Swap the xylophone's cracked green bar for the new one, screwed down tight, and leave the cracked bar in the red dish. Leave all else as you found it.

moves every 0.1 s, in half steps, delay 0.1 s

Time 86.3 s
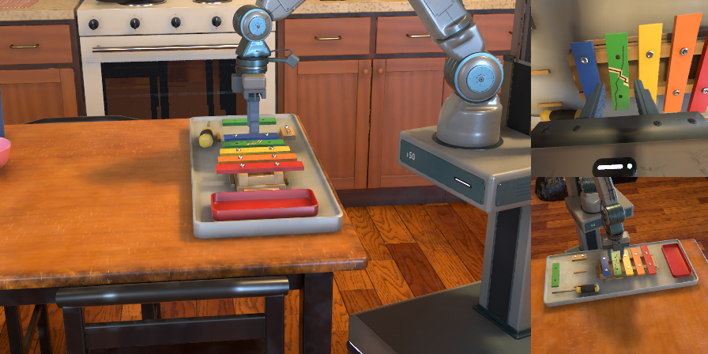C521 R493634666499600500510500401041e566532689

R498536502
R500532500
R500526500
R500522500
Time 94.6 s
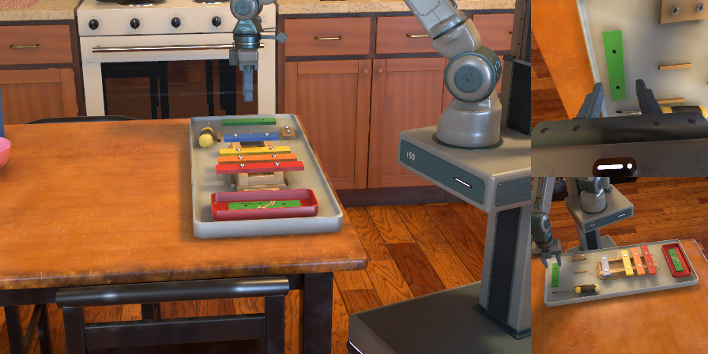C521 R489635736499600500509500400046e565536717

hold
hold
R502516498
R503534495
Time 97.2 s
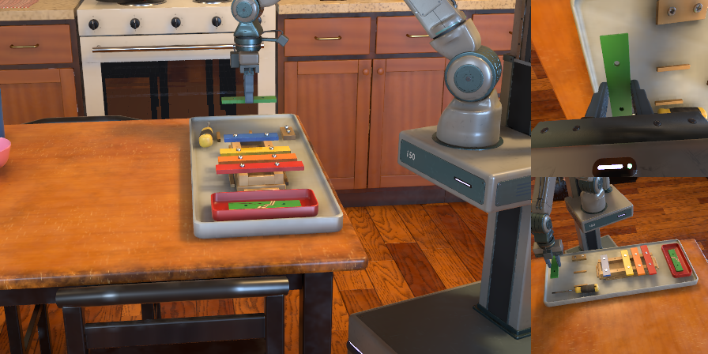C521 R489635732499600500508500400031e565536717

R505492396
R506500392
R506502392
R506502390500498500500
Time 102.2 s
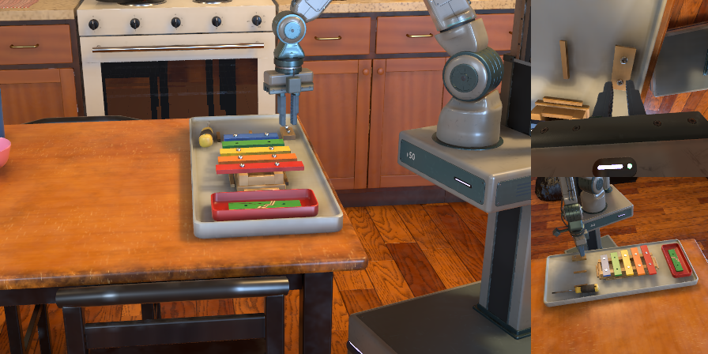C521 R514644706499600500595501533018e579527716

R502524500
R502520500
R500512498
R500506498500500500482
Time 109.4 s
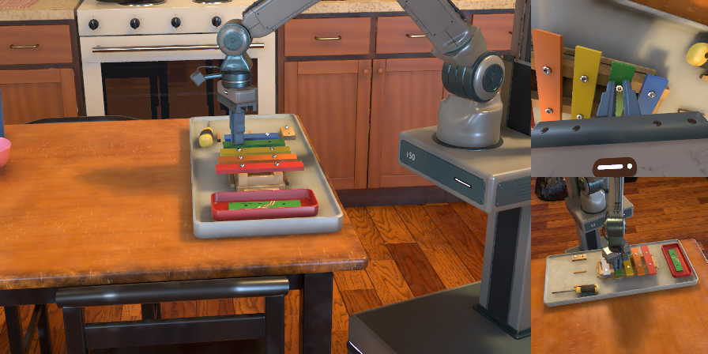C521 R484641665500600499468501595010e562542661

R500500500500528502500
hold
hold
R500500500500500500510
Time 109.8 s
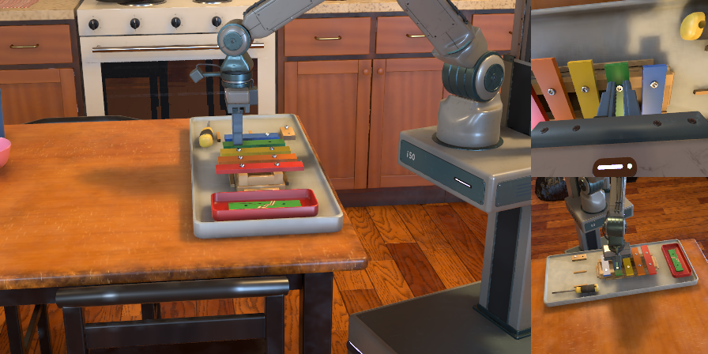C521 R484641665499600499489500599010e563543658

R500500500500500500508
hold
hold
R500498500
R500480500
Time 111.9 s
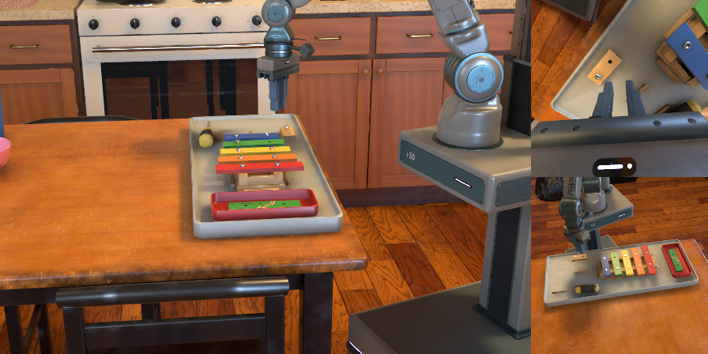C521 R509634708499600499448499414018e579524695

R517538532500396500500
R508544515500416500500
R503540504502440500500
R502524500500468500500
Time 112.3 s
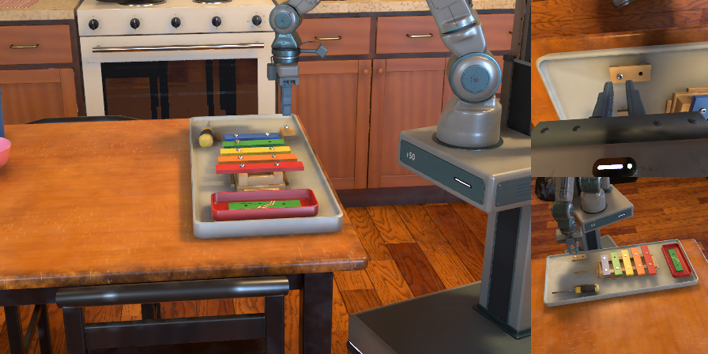C521 R512641715499600499518500402018e578525701

R500508500500488500500
hold
hold
R500510498
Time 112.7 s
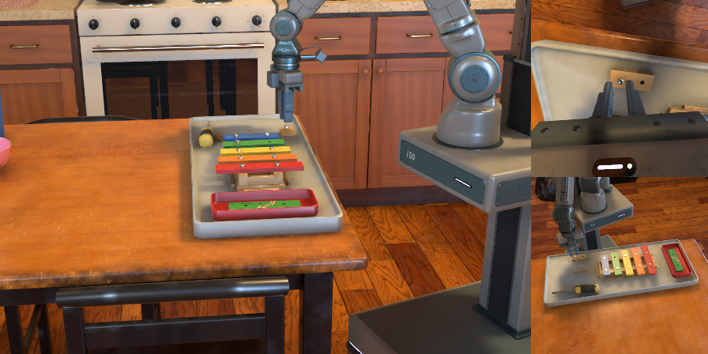C521 R513644715499600500532500405018e576526702

R500520498
R500524498
R502520500
R502512500
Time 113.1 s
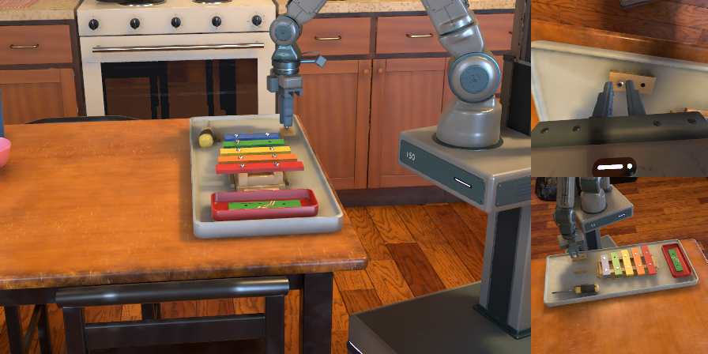C521 R512647715499600500532500405018e574527702

R500506500500500500482
hold
hold
R500500500
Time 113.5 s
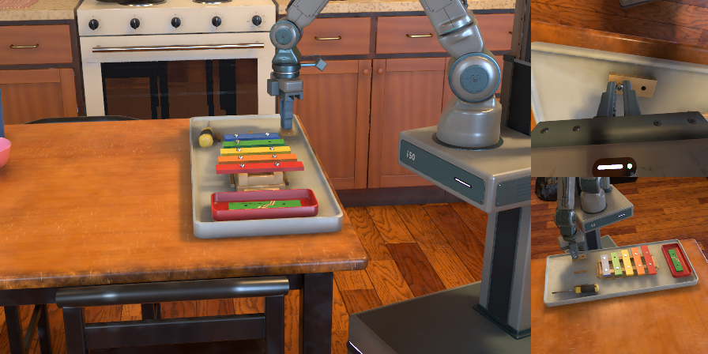C521 R513649715499600500532500405010e573528702

R500498500
R500482500
R500464500
R500442500500498500500
R499432494500490500500
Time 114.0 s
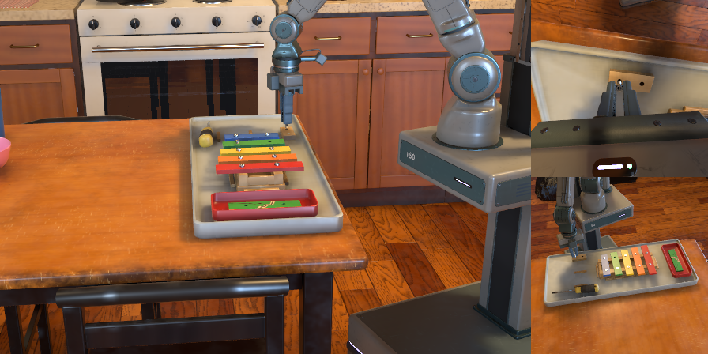C521 R513644715499600500532500405010e575526702

R494440475500454500500
R489460455500414500500
R488480443500392500500
R487492441500384500500
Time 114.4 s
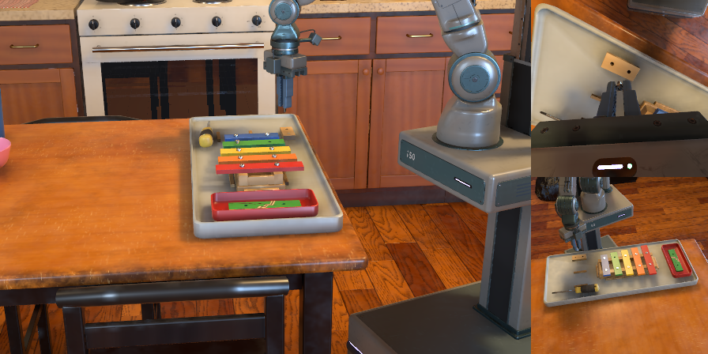C521 R511633709499600500568500426010e582523701

R487498439500382500500
R485502438500380500500
R487502437500380500500
R487500437500382500500
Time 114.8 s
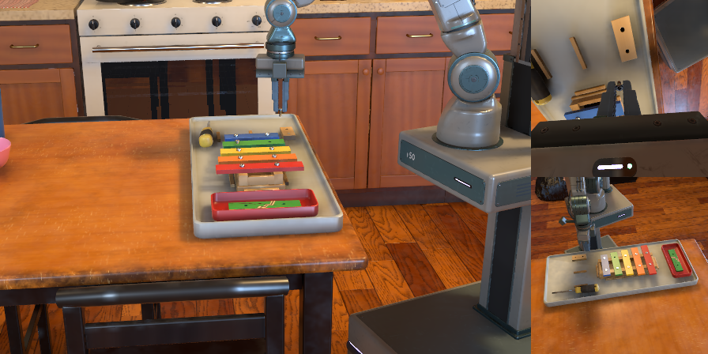C521 R509632697499600500600501492010e581524701

R487500439498382500500
R487500439498380500500
R485500440500380502500
R485498438500382502500
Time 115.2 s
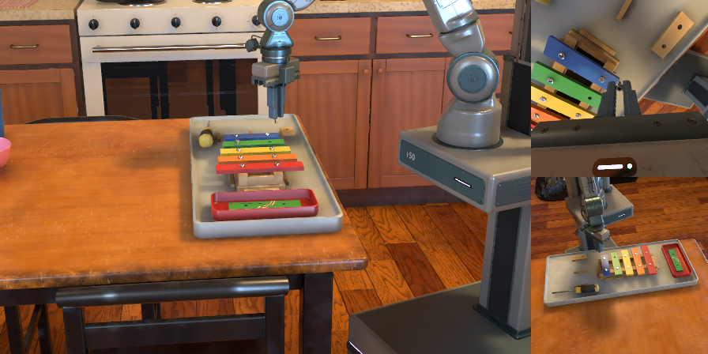C521 R506632683499600500563501578010e577525701

R487500437500382500500e470518515
R487502441500384500500
R491508453500404500500
R493512463498430500500e469522523
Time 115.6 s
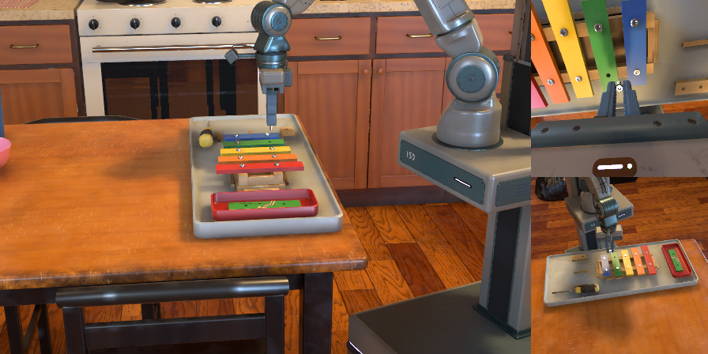C521 R503633670499600500484500599010e572529704

R495510481498462500500e477518524
R497504494500486500500
hold
R500498500500500500500
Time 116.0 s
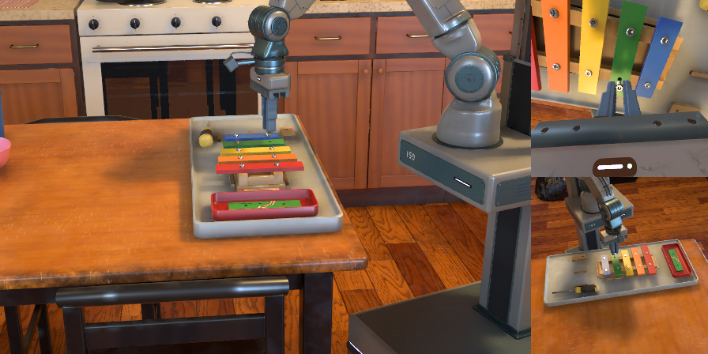C521 R502634667499600500461500592010e567532707

R500500502
hold
R502510502
R503520504e490510512
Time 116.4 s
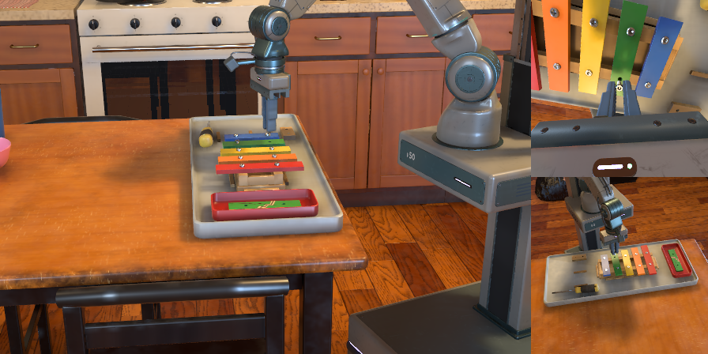C521 R502634667499600500461500592010e568532707

R501522504e486512516
R500516502e488510514
R500512500
R500510498
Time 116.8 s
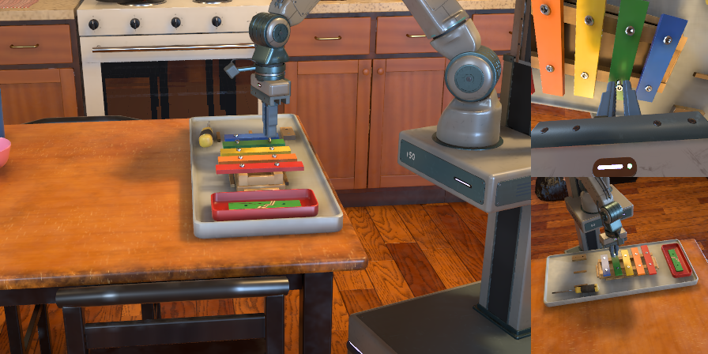C521 R502638668499600500461500592010e565534709

R500510498
R500508498
R500508500
R500506500
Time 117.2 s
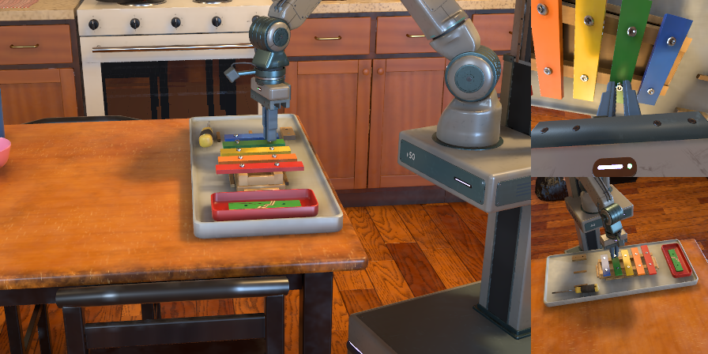C521 R502640667499600500461500592010e564535709

hold
hold
R500500500500548500500
R500500500500598500500
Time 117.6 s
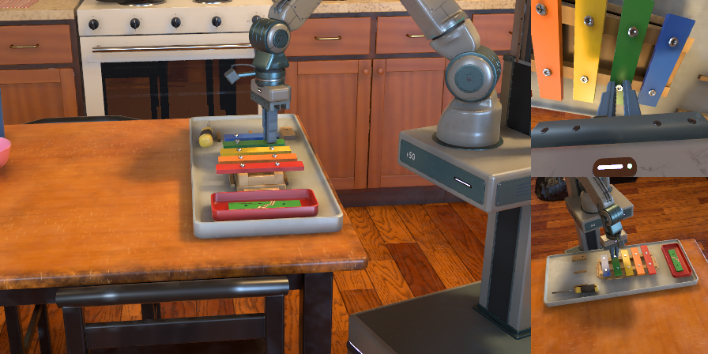C521 R503641667499600500463500593010e564535709

R500500500502622500500
R500500500500624500500
R500500500500624500500
R500500500500624500500
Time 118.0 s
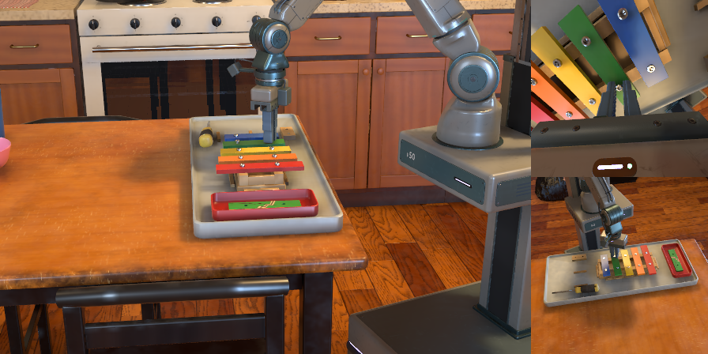C521 R502641667499600499547501588010e566532702

R500500500500624500500
R500500500500624500500
R500500500500622500500
R500500500500622498500
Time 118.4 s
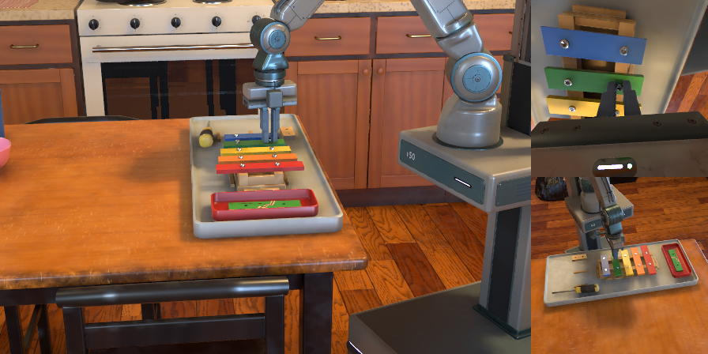C521 R502641667499600499598501518010e568530695

R500500500500624498500
R500500500500624500500
R500500502500624500500
R500500502500624500500
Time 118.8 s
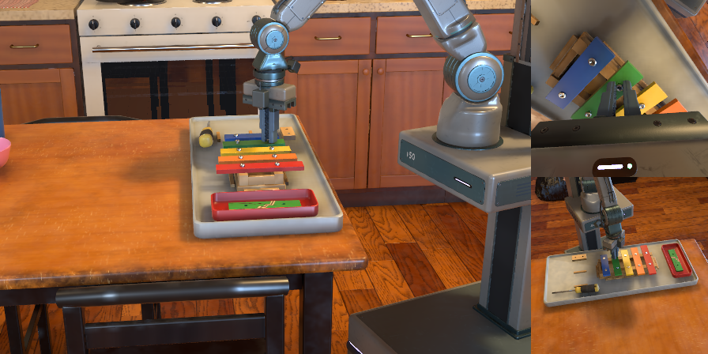C521 R502641667499600500576501435010e569530688

R500500502500624500500
R500500500500624500500
R500500500500624500500
R500500500500624500500
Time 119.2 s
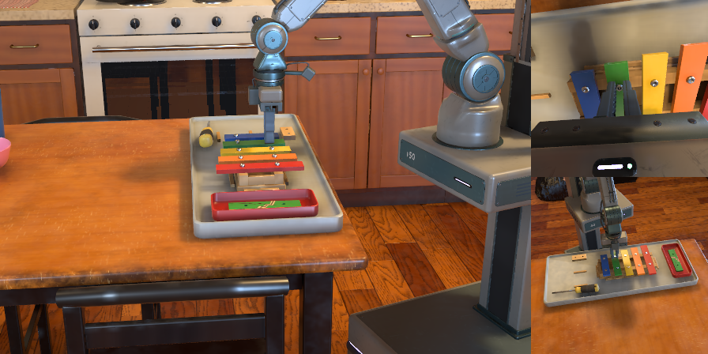C521 R502641667499600500497500400010e571529682

R500500500500624500500
R500500500500622500500
R500500500500622500500
R500500500498624500500
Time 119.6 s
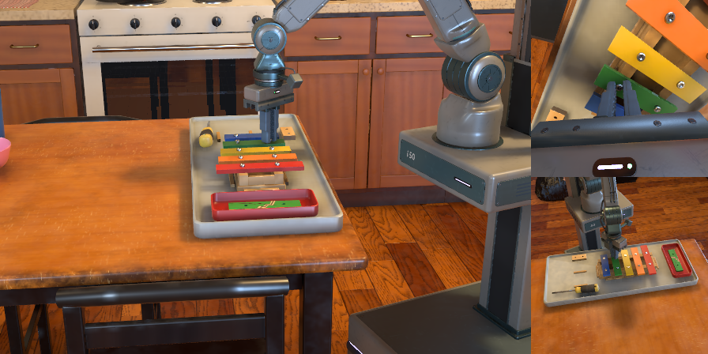C521 R502641667499600500421499439010e572530675

R500500500500624500500e507504477
R500500500500624500500
R500500500500624502500
R500500500500624502500
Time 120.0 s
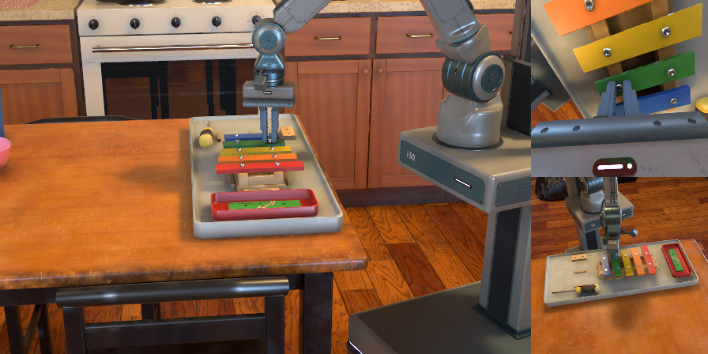C521 R502641667500600499403500524010e573531670

R500500500500624500500
R500500500500616500500
R500500500500574502500
R500500500500520502510
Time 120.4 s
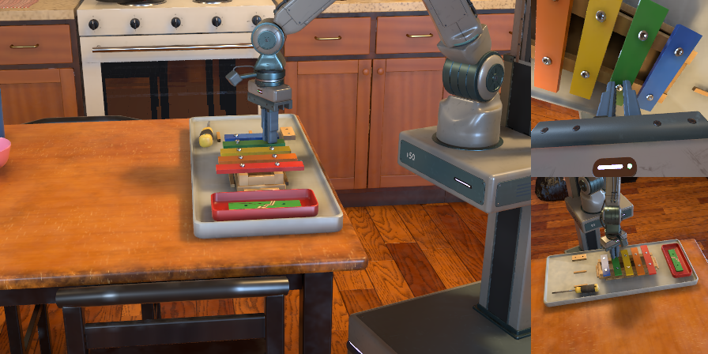C521 R502641667500600499453501588010e575533662

R500500500500456500508
R500500500500406500500
R500500500500380500500
R500498500500376500500
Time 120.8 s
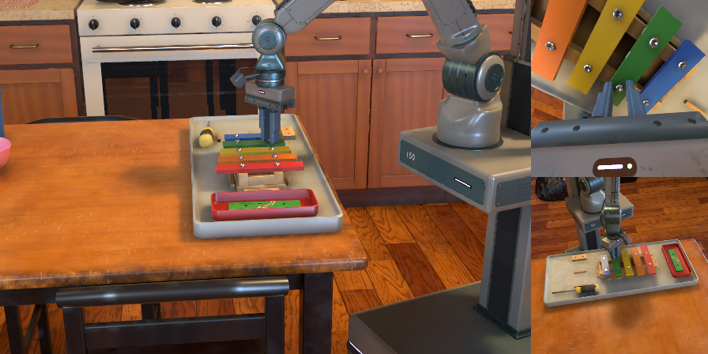C521 R502641667499600499422500563018e574532664

R500500500500376500500
R500500500500376500500
R500500500500376500500
R500498500500376500500
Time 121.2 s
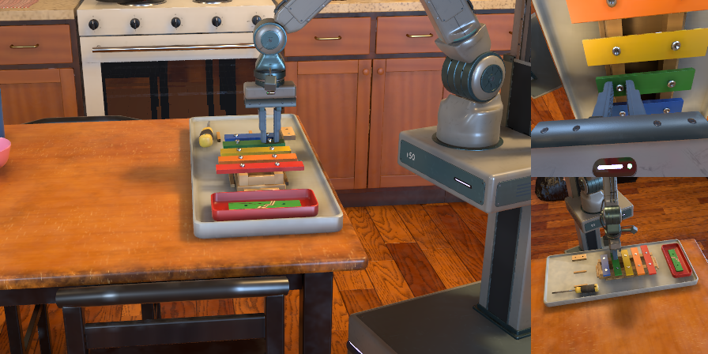C521 R502641667499600499401499490018e573530671

R500498502500376500500
R500500502500376500500
R500500500500376500500
R500500498500376500500
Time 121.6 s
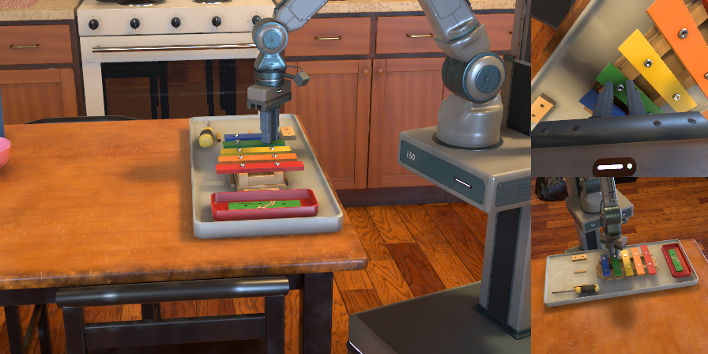C521 R502641667499600499455499411018e572530678

R500500500500376500500
R500500500500376500500
R500500500500378500500
R500500500500378500500
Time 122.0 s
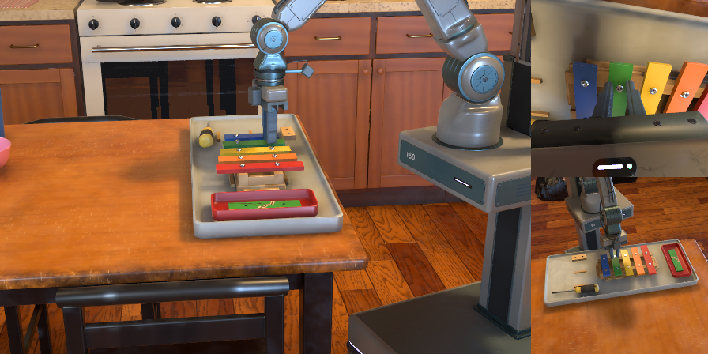C521 R502641667499600499542500409018e571529684

R500500500500376500500
R500500500500376500500
R500498500500376502500
R500498500500376502500
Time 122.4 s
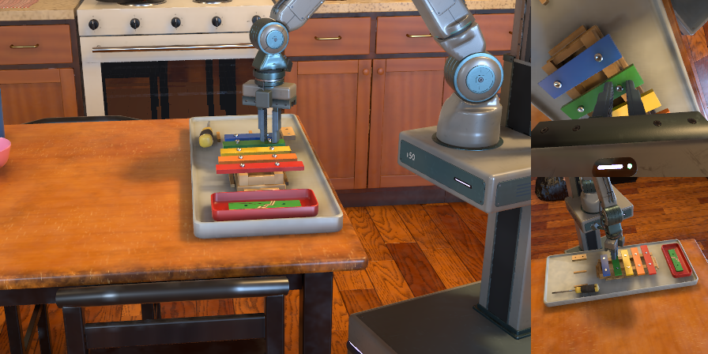C521 R502641667500600499597500475018e569530690

R500500500500376500500
R500500500500376500500
R500500500500376500500
R500500500500376500500
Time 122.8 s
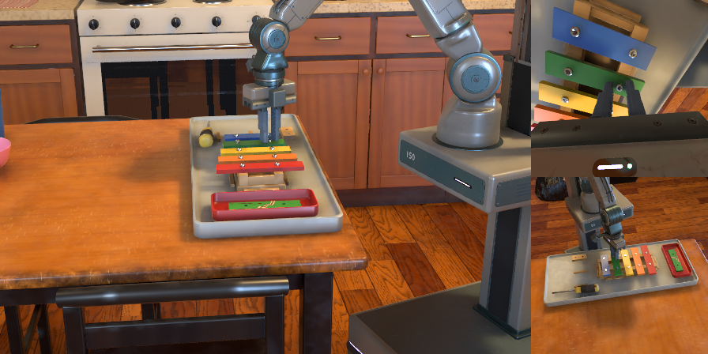C521 R502641667499600499580501560018e567531697

R500500500500378500500
R500500502500378500500
R500500500500376500500
R500500500500384500500
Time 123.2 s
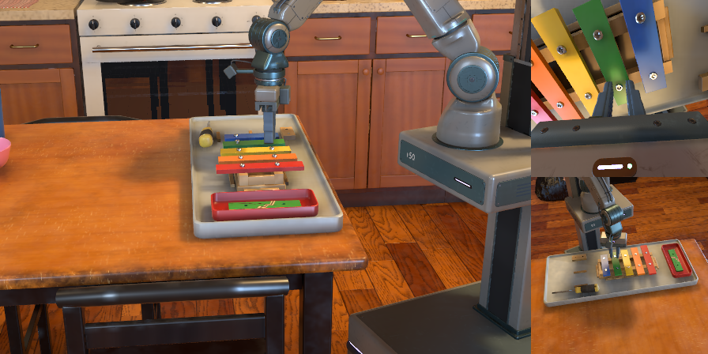C521 R502641667499600500504500600018e565533704

R500500500500426500500
hold
R500500498500496500500
hold
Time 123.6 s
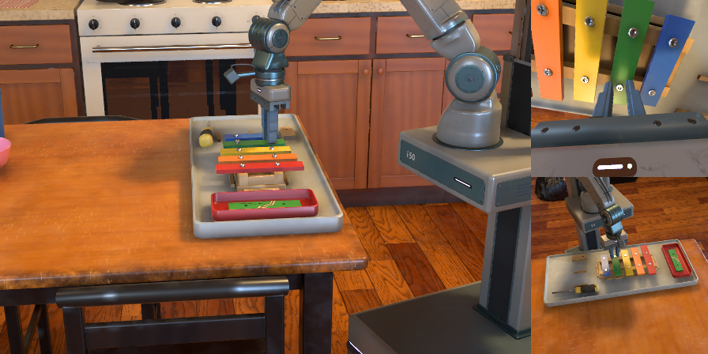C521 R502641667499600500461500592018e564535709

R500500502500508500482
R500500502500550500500
R500502500500594500500
R500500498500618500500
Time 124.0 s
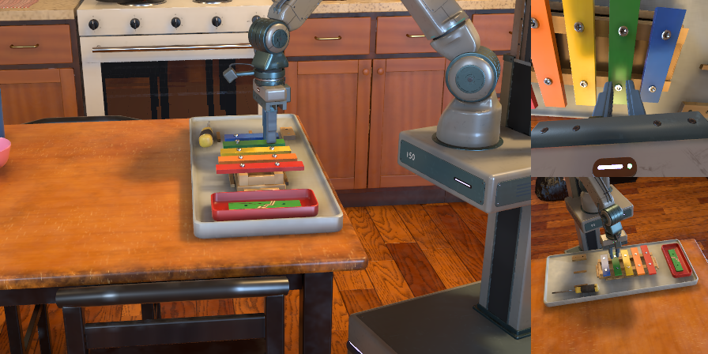C521 R502641667500600500483500599018e564534708

R500500500500624500500
R500500502500624500500
R500500500500624500500
R500500500500624500500
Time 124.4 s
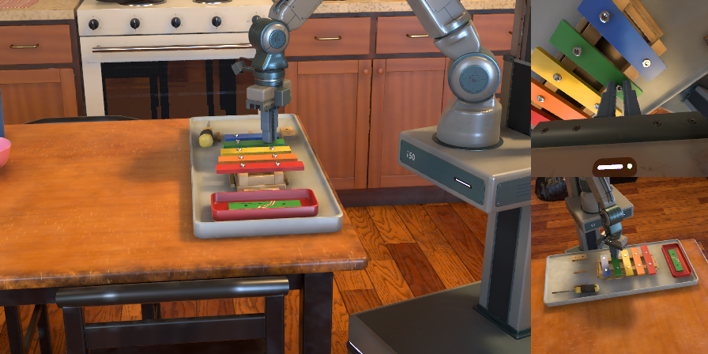C521 R502641667499600499566501576010e566532700

R500500500500624500500
R500500500500624500500
R500500500500624500500
R500500500500622500500
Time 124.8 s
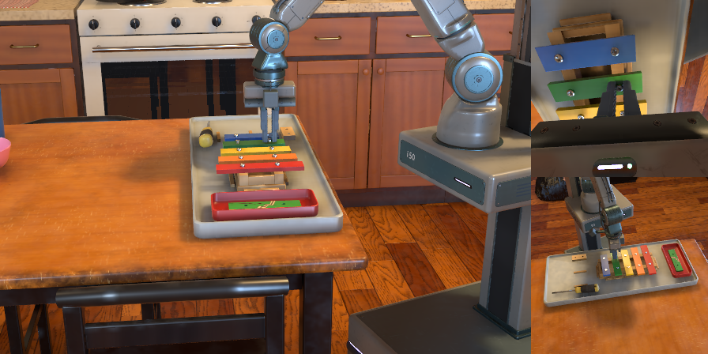C521 R502641667499600499600501496010e568530693

R500500500500622500500
R500500500500624500500
R500500500500624500500
R500500500500624500500
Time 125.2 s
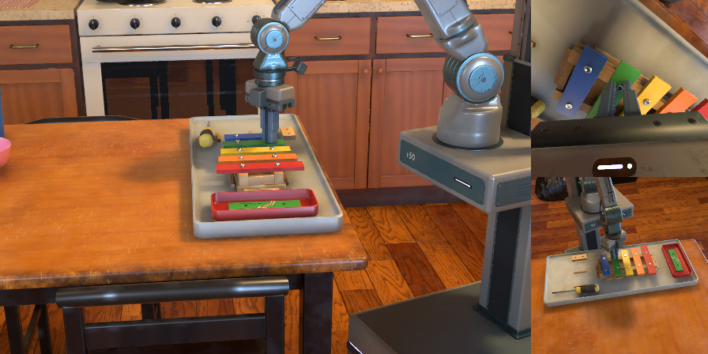C521 R502641667499600499560500420010e570530686

R500500500500624500500
R500500500500624500500
R500500500500624500500
R500500500500624500500e503502477
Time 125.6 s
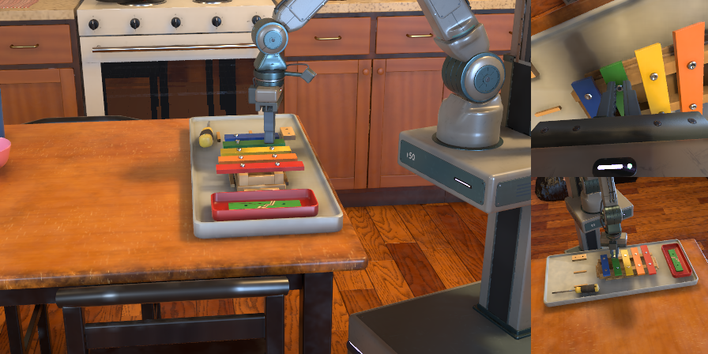C521 R502641667499600500486499401010e572530680

R500500500500624500500
R500500500500624500500
R500500500500624500500
R500500500498622500500
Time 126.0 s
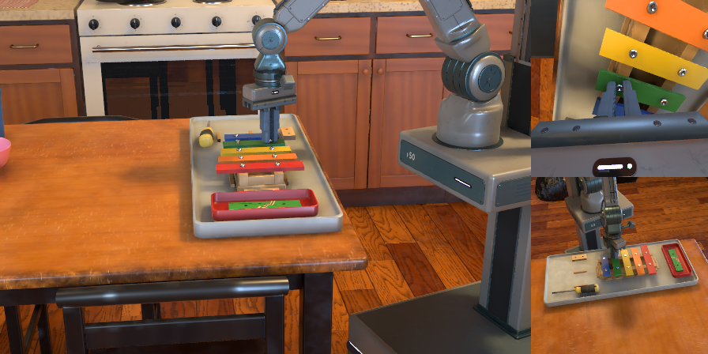C521 R502641667499600500409499459010e572530674

R500500502498622500500
R500500502500624500500
R500500502502624500500
R500500500502624500500
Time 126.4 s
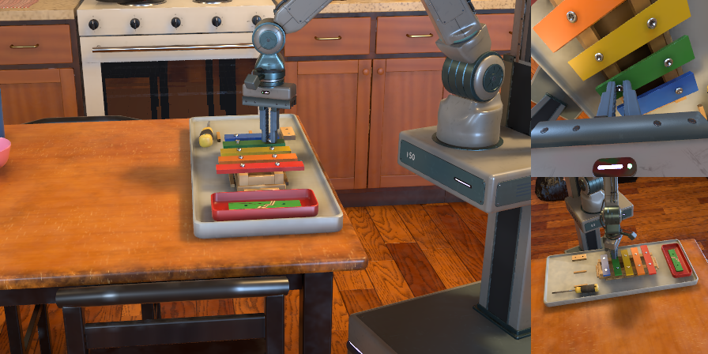C521 R502641667499600499411500545010e574531668

R500500500500616500500
R500500500500574500500
R500500500500520500510
R500500500500456500508
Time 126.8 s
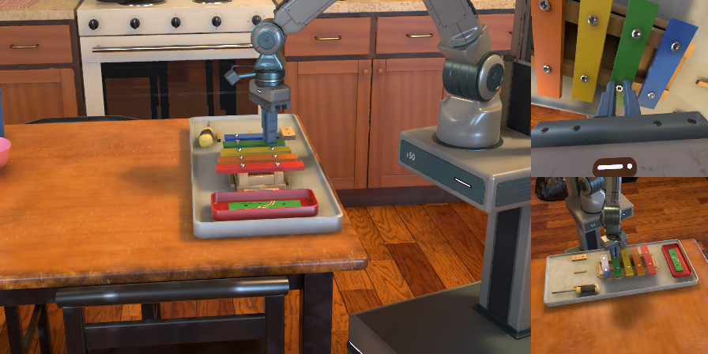C521 R502641667499600499456501590010e575533661

R500500502500406500500
R500500502500380500500
R500500500500376500500
R500500500500376500500
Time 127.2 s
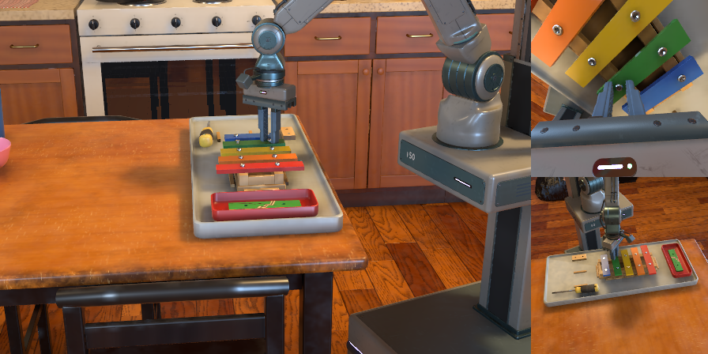C521 R502641667499600499410500544018e574532666

R500498500500376500500
R500498500500376500500
R500500500500376500500
R500500500500376500500
